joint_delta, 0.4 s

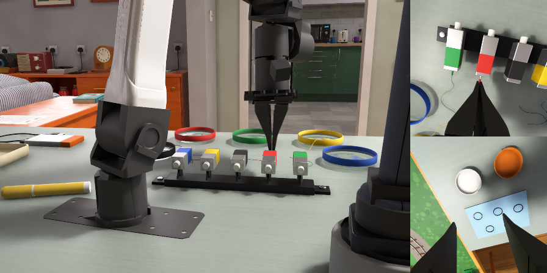R joints 1 23 78 78 90 1, 398 -294 118, 3 0 -100, 1 100 0, 75. L joints 27 12 110 64 83 33, 264 144 47, -15 -6 -99, -11 99 -5, 2. Camera -338 56 217, 92 31 -24, 31 -95 -2

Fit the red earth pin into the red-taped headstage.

L505529474527514508498
